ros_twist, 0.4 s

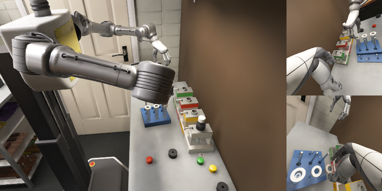R 538 43 1010, 0 0 -100, 50 87 0, 43, tips 14 21 134, 26 80 136, 7 80 136, -11 43 71. L 550 344 1098, 0 0 -100, -70 71 0, 70, tips 12 -8 134, 25 -94 136, 7 -94 136, -12 -94 132. Base. Camera 431 -769 1615, -1 82 -57, 100 -3 -7

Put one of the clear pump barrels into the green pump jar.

right_twist: {linear: {x: 0.003, y: 0.000, z: -0.002}, angular: {x: 0.00, y: 0.00, z: 0.00}}
right_gripper: {position: 0.043}
right_thumb: {thumb_x: 0.000, thumb_y: 0.000, thumb_z: 0.000}
right_index: {index_x: 0.000, index_y: 0.000, index_z: 0.000}
right_middle: {middle_x: 0.000, middle_y: 0.000, middle_z: 0.000}
right_ring: {ring_x: 0.000, ring_y: 0.000, ring_z: 0.000}
left_twist: {linear: {x: 0.000, y: 0.000, z: 0.000}, angular: {x: 0.00, y: 0.00, z: 0.00}}
left_gripper: {position: 0.070}
left_thumb: {thumb_x: 0.000, thumb_y: 0.000, thumb_z: 0.000}
left_index: {index_x: 0.000, index_y: 0.000, index_z: 0.000}
left_middle: {middle_x: 0.000, middle_y: 0.000, middle_z: 0.000}
left_ring: {ring_x: 0.000, ring_y: 0.000, ring_z: 0.000}
cmd_vel: {linear: {x: 0.000, y: 0.000}, angular: {z: 0.000}}
